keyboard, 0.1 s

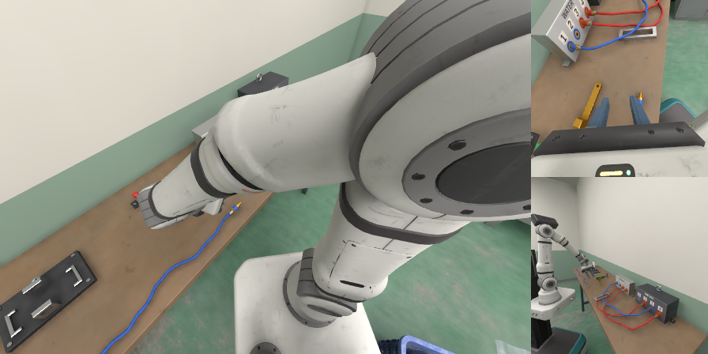R -142 464 306, 16 77 62, 93 10 -36, 37. Base. Camera 561, 0 79 62, 100 0 0

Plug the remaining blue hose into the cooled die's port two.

> d1 f4 s11 i1 e3 l2
